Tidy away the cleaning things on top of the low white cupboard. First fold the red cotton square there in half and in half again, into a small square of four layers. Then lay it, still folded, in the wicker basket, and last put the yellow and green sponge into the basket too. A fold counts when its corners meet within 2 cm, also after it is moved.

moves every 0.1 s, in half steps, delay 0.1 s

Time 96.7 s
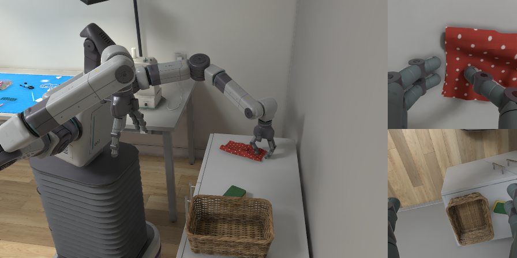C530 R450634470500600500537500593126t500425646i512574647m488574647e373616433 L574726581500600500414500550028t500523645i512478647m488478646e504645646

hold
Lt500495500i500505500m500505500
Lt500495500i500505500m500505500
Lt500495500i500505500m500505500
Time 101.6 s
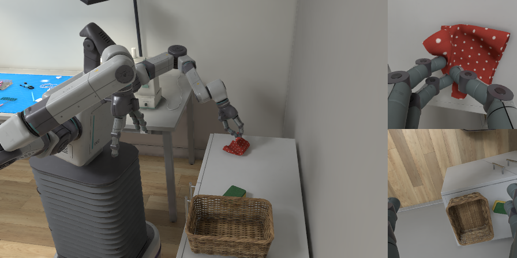C530 R450634470500600500537500593126t500425646i512574647m488574647e373616433 L546711597539589477423545544000t500505645i512483649m488494647e475648695

Li500495500
Li500495500
Li500494501
Li500494501
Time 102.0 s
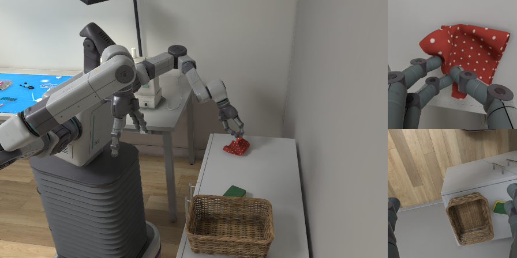C530 R450634470500600500537500593126t500425646i512574647m488574647e373616433 L546711597539589477423545544003t500505645i512476649m488494647e475648695

Li500494500
L498498499i500495500
Li500495500
Li500495500
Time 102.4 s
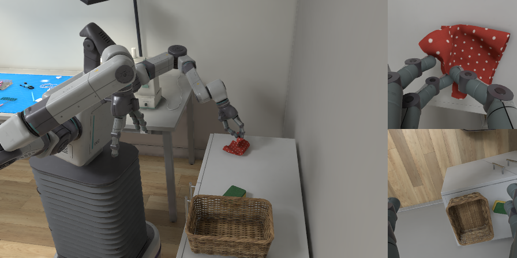C530 R450634470500600500537500593126t500425646i512574647m488574647e373616433 L546711597539589477423545544006t500505645i512471650m488494647e476648694

Li500495500
L495502503503502499500i500495500
L490512505503504499500i500495500
L487522507504506501500i500495500
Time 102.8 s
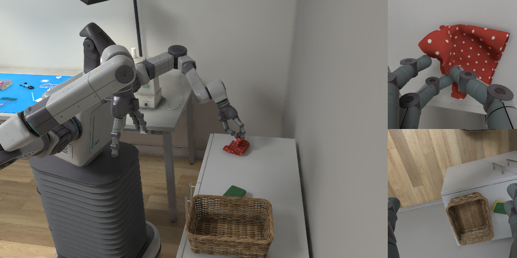C530 R450634470500600500537500593126t500425646i512574647m488574647e373616433 L545713598539589477424545546009t500505645i512464650m488494647e475649695

L487528507506508506500i500495499
L490528505508508513500i500495499e517488484
L492522504512508516500i500495499
L497514503511506518500i500494499
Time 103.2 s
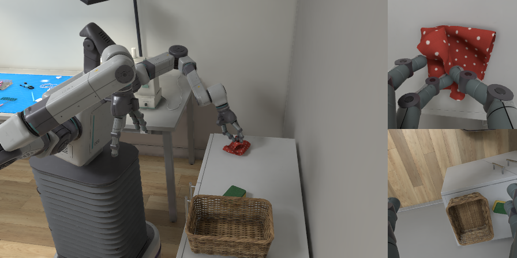C530 R450634470500600500537500593126t500425646i512574647m488574647e373616433 L544718599531593481423536553011t500505645i512459649m488494647e477648693

L497512501512504521500i500494499
L499510502512502521500i500494499
L498508499512502521500i500494499
L498506499513502519500i500494499
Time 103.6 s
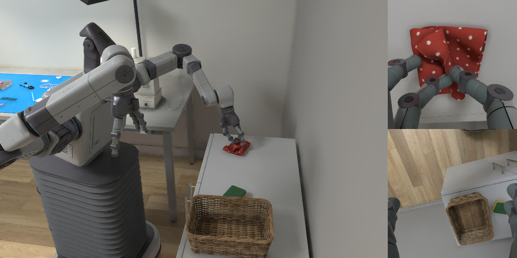C530 R450634470500600500537500593126t500425646i512574647m488574647e373616433 L543722599516598489420520557014t500505645i512453648m488494647e483645687

L500504500513502519500i500494499
L500504500513502519500i500495499
L500504500513500519500
L500504500513500519500
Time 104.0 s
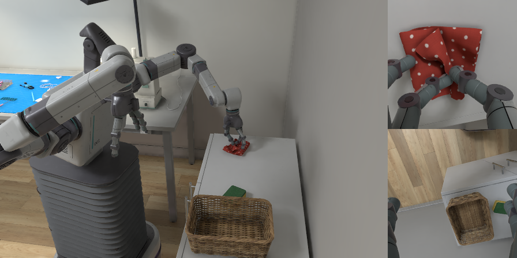C530 R450634470500600500537500593126t500425646i512574647m488574647e373616433 L543723599501600499419501559017t500505645i512447646m488494647e489643679

L501502498513500519500e529484453
L501502498514500517500
L500500500510500514500
L497500501506500508500
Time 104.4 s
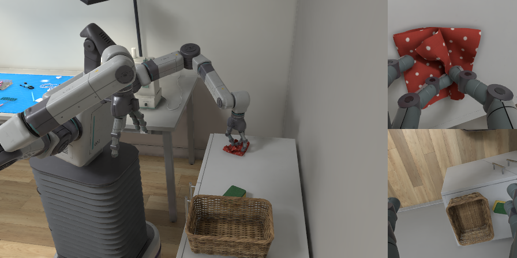C530 R450634470500600500537500593126t500425646i512574647m488574647e373616433 L543724599490599507420488558018t500505645i512446646m488494647e494641671

L497498501503500503500
L497496503497500495500
L497494503488500484500
L497492503482500476500
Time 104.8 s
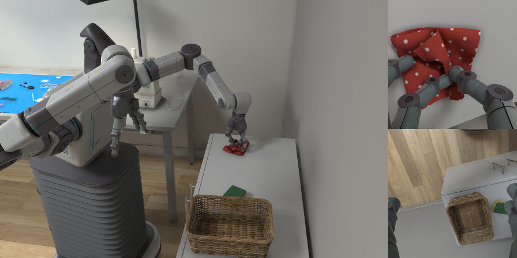C530 R450634470500600500537500593126t500425646i512574647m488574647e373616433 L543724599494600505419492559018t500505645i512446646m488494647e492641674

L495492503479500473500
L495492503479500473500
L495494503481500473500
L497494503487500481500
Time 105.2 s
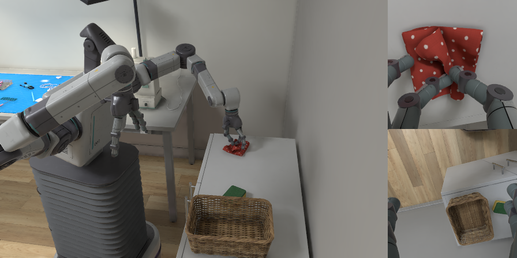C530 R450634470500600500537500593126t500425646i512574647m488574647e373616433 L543723599513599491420516558018t500505645i512446646m488494647e485645685

L497496501494500492500
hold
L498498499
hold
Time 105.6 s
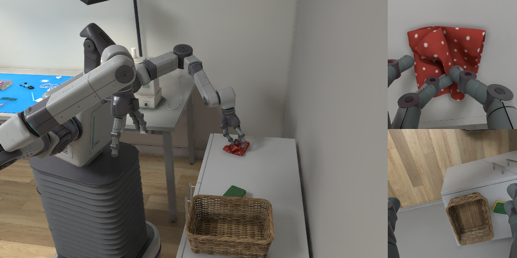C530 R450634470500600500537500593126t500425646i512574647m488574647e373616433 L543723599517598488421520558018t500505645i512446646m488494647e483646687

Lt500522500i500532500m500481499
Lt500526499i500531500m500477498
Lt500527499m500476498
Lt500508500m500492500
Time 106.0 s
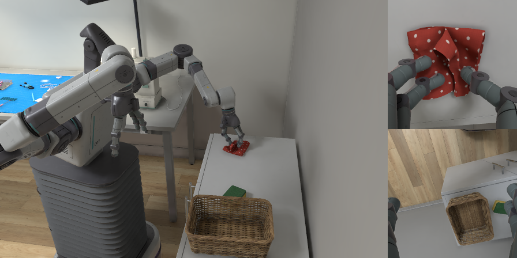C530 R450634470500600500537500593126t500425646i512574647m488574647e373616433 L543723599516598488421520558038t500529644i512475647m488473645e483646687

L495498503503500503500t500498501m500501501
L489498509508500513500t500494501
L481500513513500519500
L474506517514500521500e518486476
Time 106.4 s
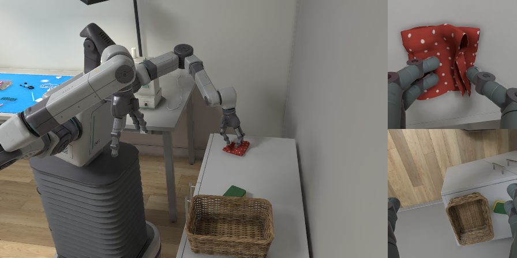C530 R450634470500600500537500593126t500425646i512574647m488574647e373616433 L541723601509599493420511558032t500525645i512477646m488476647e485645685

L471512518514500517500m500501500
L476512518509500511500
L481512513
hold
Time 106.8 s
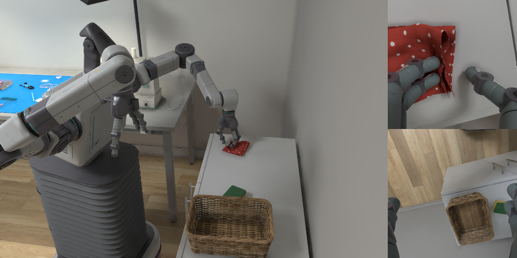C530 R450634470500600500537500593126t500425646i512574647m488574647e373616433 L536726604500600500419500559031t500524645i512477646m488477646e485644684

L497490501
L497470501
L503452497
L514438488
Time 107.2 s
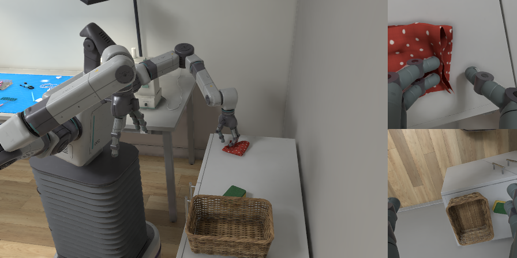C530 R450634470500600500537500593126t500425646i512574647m488574647e373616433 L536721604500600500419500559030t500524645i512477646m488477646e485643685

L531444476e523474465
L546458466e532472451
L554474460e541480437
L555480458e539486437
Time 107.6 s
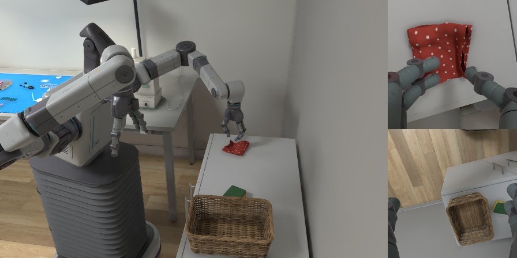C530 R450634470500600500537500593126t500425646i512574647m488574647e373616433 L545713598500600500419500559030t500524645i512477646m488477646e490638676

L547486464e536492440
L538486472
L524490484
L511492493
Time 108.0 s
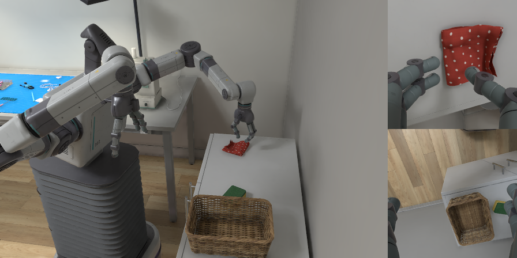C530 R450634470500600500537500593126t500425646i512574647m488574647e374616433 L554711591500600500419500559030t500524645i512477646m488477646e495637668

hold
hold
hold
L494506513
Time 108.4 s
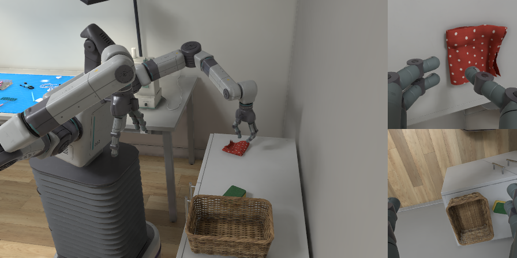C530 R450634470500600500537500593126t500425646i512574647m488574647e373616433 L554711591500600500419500559030t500524645i512477646m488477646e495637667

L490512524
L485518533
L484520537
L484522537
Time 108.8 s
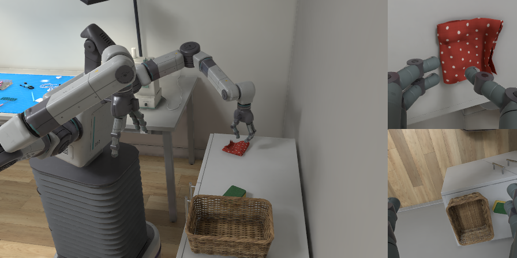C530 R450634470500600500537500593126t500425646i512574647m488574647e373616433 L551715598500600500419500559030t500524645i512477646m488477646e492639673

L485522533
L487526529
L486530525
L488530519e496506507
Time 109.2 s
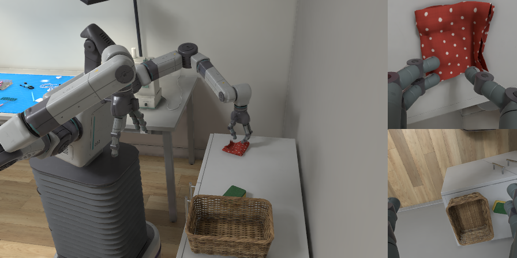C530 R450634470500600500537500593126t500425646i512574647m488574647e374616433 L549720603500600500419500559030t500524645i512477646m488477646e490642678

L491528514
L495520509
L494518506
hold
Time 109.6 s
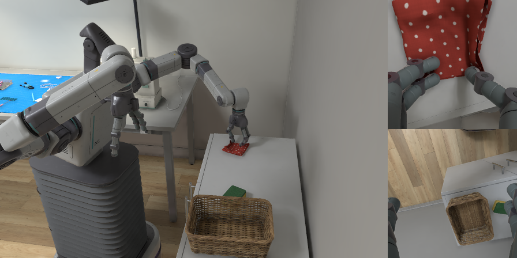C530 R450634470500600500537500593126t500425646i512574647m488574647e373616433 L548726605500600500419500559030t500524645i512477646m488477646e489643679

L497500501
hold
hold
L503482499503500505500
L509468499507500511500
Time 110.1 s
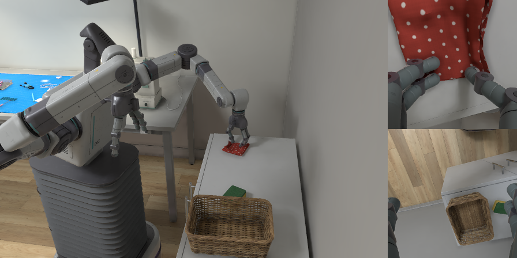C530 R450634470500600500537500593126t500425646i512574647m488574647e373616433 L548725606499600501419499559030t500524645i512477646m488477646e489643679

L516466495512500516500
L521478494515500519500
L517500493512500514500
L510516495506500508500
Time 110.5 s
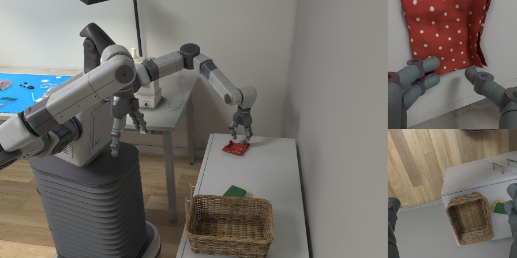C530 R450634470500600500537500593126t500425646i512574647m488574647e373616433 L551721604488599508420486558030t500524645i512477646m488477646e495641669

L505518497503500503500
L508508496
L508502494
L508500494
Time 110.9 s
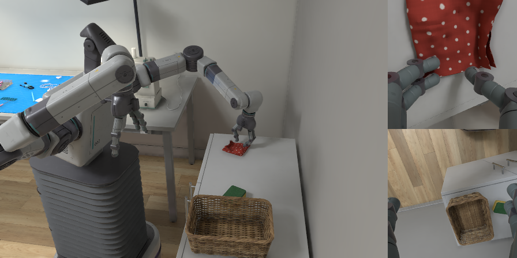C530 R450634470500600500537500593126t500425646i512574647m488574647e373616433 L553724603486598511420482558030t500524645i512477646m488477646e497642665

L508500494e508496480
L508498494
L506496495
hold
